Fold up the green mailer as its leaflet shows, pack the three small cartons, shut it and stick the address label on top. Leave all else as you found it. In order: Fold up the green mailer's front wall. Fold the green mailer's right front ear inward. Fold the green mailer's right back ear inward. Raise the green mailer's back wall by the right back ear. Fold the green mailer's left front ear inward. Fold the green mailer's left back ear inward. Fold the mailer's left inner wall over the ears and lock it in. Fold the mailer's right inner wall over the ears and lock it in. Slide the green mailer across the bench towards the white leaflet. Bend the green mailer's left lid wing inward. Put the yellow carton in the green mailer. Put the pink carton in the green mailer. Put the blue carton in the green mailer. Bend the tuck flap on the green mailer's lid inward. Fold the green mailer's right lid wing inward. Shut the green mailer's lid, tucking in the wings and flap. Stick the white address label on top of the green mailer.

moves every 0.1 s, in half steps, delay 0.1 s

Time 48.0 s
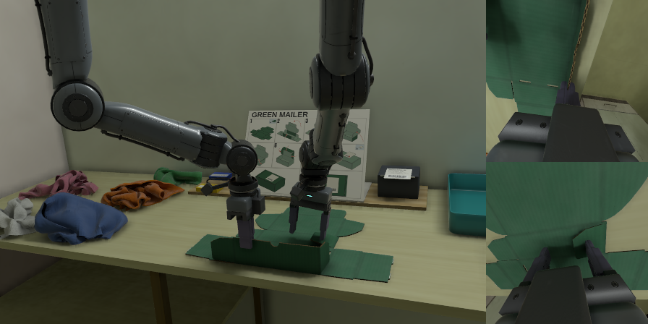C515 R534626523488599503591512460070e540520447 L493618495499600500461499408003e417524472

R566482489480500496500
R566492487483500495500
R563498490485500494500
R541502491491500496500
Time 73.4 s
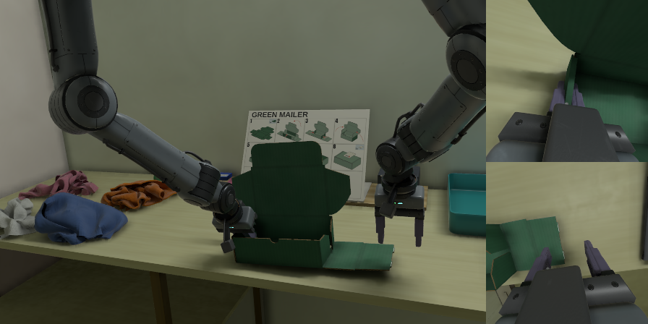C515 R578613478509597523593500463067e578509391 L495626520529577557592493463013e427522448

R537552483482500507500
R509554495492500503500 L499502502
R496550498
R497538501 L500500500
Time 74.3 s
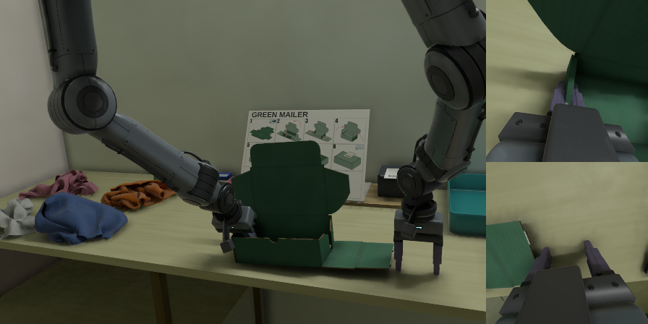C515 R586629474503600508593500463067e576514405 L495626520530577557592492463013e427522448

R495498507
R490498513
R486494512
R489490506
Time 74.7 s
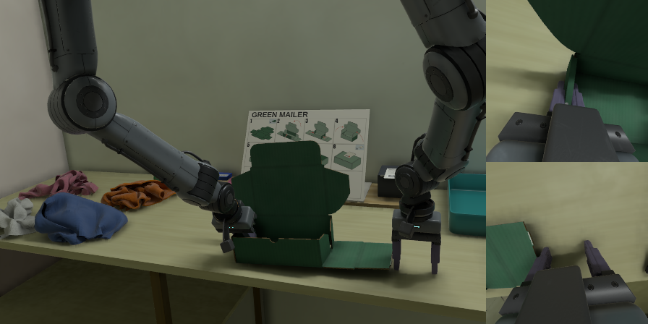C515 R585629475504600508593500463067e576515406 L495626520530577557592492463013e427522448

R493480501
R494466504
R490454504504500500500
R486448507510500498500e514484461
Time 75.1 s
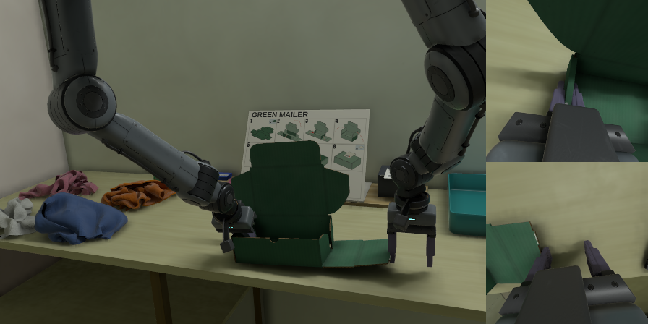C515 R583624476504600508593500463066e576514404 L495626520530577557592492463013e427522448

R480444511516500494500e515478454 L503500499502500501500
R475440518520500493500
R465446520523500492500 L501500498502500505500
R459456524524500490500 L501502498505500509500
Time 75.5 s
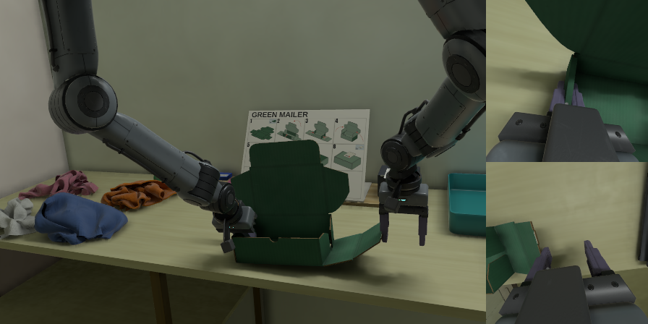C515 R579612479508598519593500463066e578510394 L495626520530577557593492463013e427522448

R450468527526500489500 L503500499505500509500
R446474529526500489500 L503500499505500509500
R439476531525500491500
R438478535526500489500
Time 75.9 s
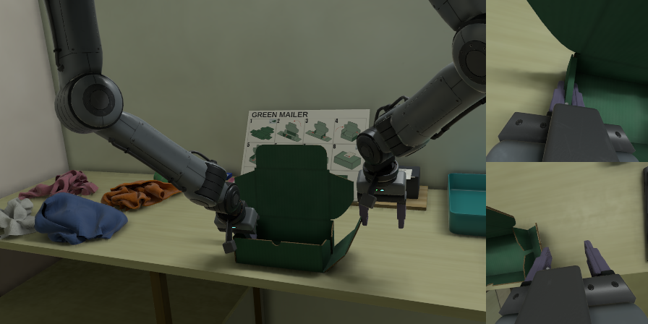C515 R569604485515592537593500463066e578508388 L495626520524577559593500463013e431522448

R437484532524500490500
R439490531522500490500
R446500529521500491500
R454512526518500494500
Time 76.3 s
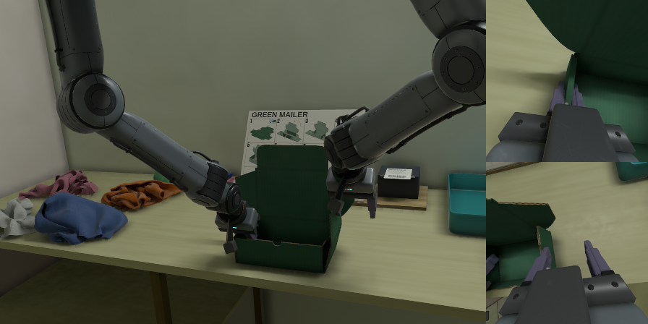C515 R555599492521582553593500463066e571512389 L495626520524577559593500463013e431522448

R466530525514500504500
R472544525513500516500
R478544521512500523500
R481544520510500524500
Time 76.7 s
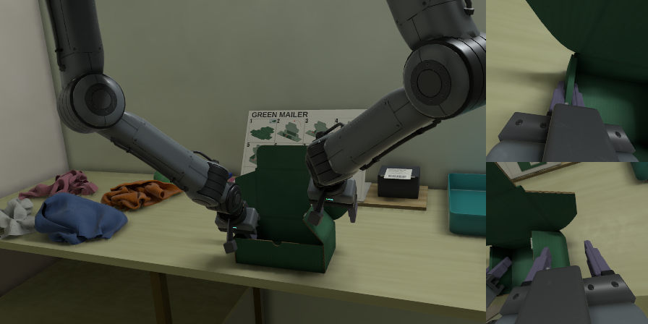C515 R546604497518576562592509463066e564516392 L495626520523577559593500463013e431522448

R476542520e488514529
R474538521500500500500
R484534513496500490500 L500500500
R502534501491500479500
